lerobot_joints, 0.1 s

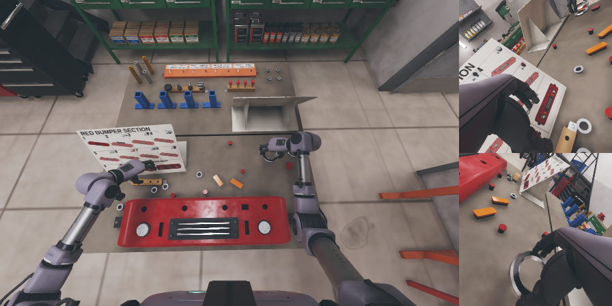R joints 18 7 84 43 -89 -70, 509 -218 102, 1 2 -100, 30 95 2, 80, tips 15 0 124, 25 94 126, 5 95 125, -12 42 57, -27 39 53. L joints -20 49 114 59 -51 -22, 391 391 143, 2 -2 -100, -82 57 -3, 64, tips 15 -8 124, 24 -86 125, 5 -86 126, -11 -40 66, -27 -37 59. Torso joints 668. Base. Head 0 69. Camera 216 0 875, 36 0 -93, 0 -100 0
{"right_j1.pos": 17.9, "right_j2.pos": 7.3, "right_j3.pos": 84.3, "right_j4.pos": 43.3, "right_j5.pos": -89.3, "right_j6.pos": -69.6, "right_grip.pos": 83, "right_thumb_x.pos": 14.8, "right_thumb_y.pos": -0.4, "right_thumb_z.pos": 124.4, "right_index_x.pos": 24.8, "right_index_y.pos": 93.9, "right_index_z.pos": 125.7, "right_middle_x.pos": 5.0, "right_middle_y.pos": 95.2, "right_middle_z.pos": 125.4, "right_ring_x.pos": -11.7, "right_ring_y.pos": 42.2, "right_ring_z.pos": 57.1, "right_little_x.pos": -27.4, "right_little_y.pos": 38.9, "right_little_z.pos": 52.8, "left_j1.pos": -19.6, "left_j2.pos": 49.1, "left_j3.pos": 114.1, "left_j4.pos": 59.3, "left_j5.pos": -50.6, "left_j6.pos": -22.3, "left_grip.pos": 66, "left_thumb_x.pos": 15.2, "left_thumb_y.pos": -7.5, "left_thumb_z.pos": 124.3, "left_index_x.pos": 24.0, "left_index_y.pos": -85.9, "left_index_z.pos": 125.4, "left_middle_x.pos": 5.0, "left_middle_y.pos": -86.3, "left_middle_z.pos": 125.5, "left_ring_x.pos": -11.3, "left_ring_y.pos": -40.4, "left_ring_z.pos": 66.2, "left_little_x.pos": -27.0, "left_little_y.pos": -37.3, "left_little_z.pos": 59.0, "t1.pos": 667.7, "forward.pos": 0.0, "left.pos": 0.0, "turn_left.pos": 0.0, "pan.pos": -0.1, "tilt.pos": 68.8}

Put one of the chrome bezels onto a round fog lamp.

{"right_j1.pos": 9.8, "right_j2.pos": 7.5, "right_j3.pos": 95.3, "right_j4.pos": 44.3, "right_j5.pos": -93.1, "right_j6.pos": -69.3, "right_grip.pos": 68, "right_thumb_x.pos": 14.9, "right_thumb_y.pos": 8.9, "right_thumb_z.pos": 124.9, "right_index_x.pos": 24.8, "right_index_y.pos": 89.4, "right_index_z.pos": 126.2, "right_middle_x.pos": 5.0, "right_middle_y.pos": 91.0, "right_middle_z.pos": 125.4, "right_ring_x.pos": -11.5, "right_ring_y.pos": 41.5, "right_ring_z.pos": 57.5, "right_little_x.pos": -27.1, "right_little_y.pos": 38.3, "right_little_z.pos": 53.3, "left_j1.pos": -19.7, "left_j2.pos": 49.1, "left_j3.pos": 114.2, "left_j4.pos": 59.3, "left_j5.pos": -50.5, "left_j6.pos": -22.2, "left_grip.pos": 67, "left_thumb_x.pos": 15.4, "left_thumb_y.pos": -7.7, "left_thumb_z.pos": 124.3, "left_index_x.pos": 23.8, "left_index_y.pos": -85.8, "left_index_z.pos": 125.4, "left_middle_x.pos": 5.0, "left_middle_y.pos": -86.4, "left_middle_z.pos": 125.5, "left_ring_x.pos": -11.3, "left_ring_y.pos": -40.4, "left_ring_z.pos": 66.3, "left_little_x.pos": -27.3, "left_little_y.pos": -37.5, "left_little_z.pos": 58.7, "t1.pos": 667.7, "forward.pos": 0.0, "left.pos": 0.0, "turn_left.pos": 0.0, "pan.pos": -0.1, "tilt.pos": 68.8}
